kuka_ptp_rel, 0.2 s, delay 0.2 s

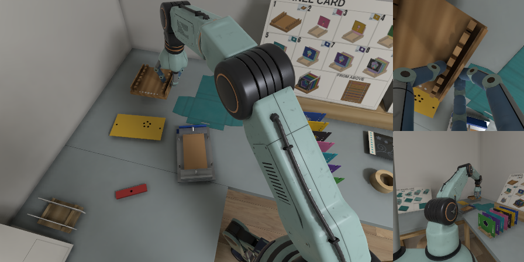R joints 28 41 55 12 67 126, 592 -286 78, 16 4 -99, -91 -38 -16, 13, tips 0 -29 147, 5 5 146, -5 6 147. Torso joints 155. Base. Camera 169 139 638, 33 -45 -83, -81 -59 0

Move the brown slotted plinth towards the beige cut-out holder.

PTP_REL {A1 2.51, A2 -6.51, A3 11.48, A4 1.47, A5 -4.10, A6 -5.83}
GRIP(17.3)
